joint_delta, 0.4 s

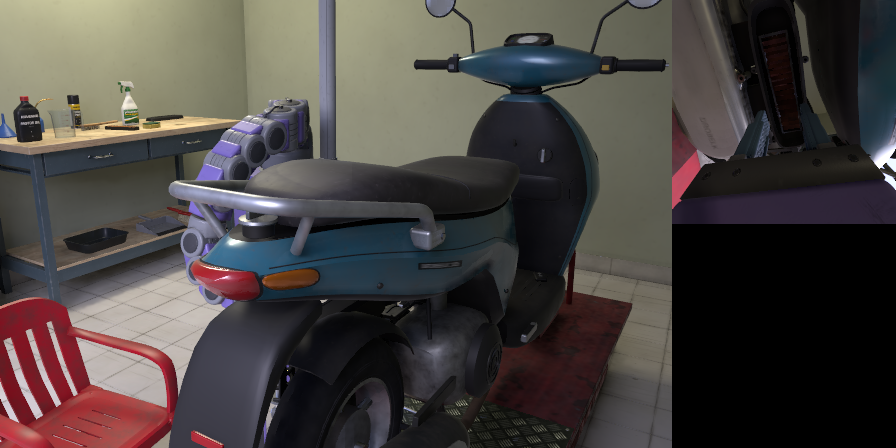R joints 6 33 23 17 86 33 -75, 621 -81 770, 72 70 0, 0 0 100, 45. Torso joints 74. Base. Camera 1822 -269 1306, -94 22 -27, 23 97 0

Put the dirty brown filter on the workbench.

R496499497501508498498500
